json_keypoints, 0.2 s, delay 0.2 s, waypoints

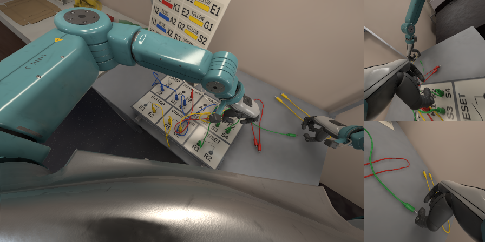R 384 -483 862, 0 1 -100, 100 -6 0, 9, tips 18 30 106, 18 64 108, 7 43 74. L 335 -152 968, 0 -2 -100, -6 100 -2, 12, tips 17 -28 106, 17 -66 108, 6 -44 74. Base. Camera 125 9 1354, 44 6 -90, 14 -99 0
{"right": {"points": [384.0, -483.9, 982.3, 369.6, -482.4, 862.3, 398.7, -484.1, 862.3], "thumb": [17.7, 29.7, 106.1], "index": [17.7, 64.2, 107.7], "middle": [6.6, 43.5, 74.1]}, "left": {"points": [335.5, -149.7, 1087.6, 334.4, -136.3, 967.3, 336.2, -168.3, 968.0], "thumb": [17.4, -27.7, 106.3], "index": [17.3, -66.0, 108.1], "middle": [6.5, -43.6, 74.2]}, "base": [0.0, 0.0, 0.000]}

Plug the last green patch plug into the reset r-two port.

{"right": {"points": [384.7, -484.3, 977.6, 370.5, -484.7, 857.5, 399.3, -482.1, 857.6], "thumb": [17.6, 29.8, 106.1], "index": [17.3, 62.8, 106.8], "middle": [6.6, 43.6, 74.3]}, "left": {"points": [335.9, -149.2, 1087.5, 334.3, -136.3, 967.1, 336.2, -168.4, 967.9], "thumb": [17.3, -27.9, 106.2], "index": [17.3, -65.8, 108.1], "middle": [6.5, -43.7, 74.3]}, "base": [0.4, 0.6, 0.000]}
